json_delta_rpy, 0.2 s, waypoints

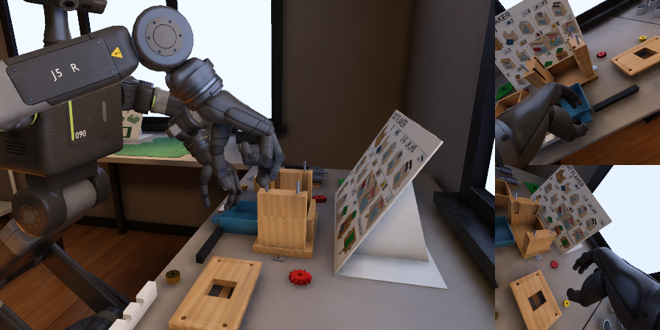R 572 -256 220, 1 0 -100, 85 53 1, 39, tips 15 19 124, 24 74 125, 6 74 125, -10 40 66, -22 39 59. L 430 -2 64, -1 -26 -97, -100 2 0, 39, tips 15 -20 124, 24 -73 125, 6 -74 125, -10 -40 66, -21 -39 59. Base. Camera 699 -708 377, -25 93 -28, 97 25 -2

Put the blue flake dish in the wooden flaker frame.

{"right": {"position": {"x": 0.2, "y": 0.0, "z": -0.1}, "thumb": {"thumb_x": -0.1, "thumb_y": 0.1, "thumb_z": 0.0}, "middle": {"middle_x": 0.0, "middle_y": -0.1, "middle_z": 0.0}, "ring": {"ring_x": 0.0, "ring_y": 0.0, "ring_z": 0.1}, "little": {"little_x": 0.3, "little_y": 0.0, "little_z": -0.5}}, "left": {"position": {"x": 0.4, "y": -1.0, "z": -22.3}, "rotation": {"roll": -0.1, "pitch": 0.1, "yaw": 0.0}, "thumb": {"thumb_x": 0.3, "thumb_y": -0.2, "thumb_z": 0.7}, "index": {"index_x": 0.0, "index_y": -0.1, "index_z": 0.0}, "middle": {"middle_x": 0.0, "middle_y": 0.1, "middle_z": 0.0}, "ring": {"ring_x": -0.1, "ring_y": -0.1, "ring_z": 0.0}, "little": {"little_x": 0.7, "little_y": 0.0, "little_z": 0.6}}, "base": {"forward": -0.2, "left": 0.0, "turn_left": 0.0}}
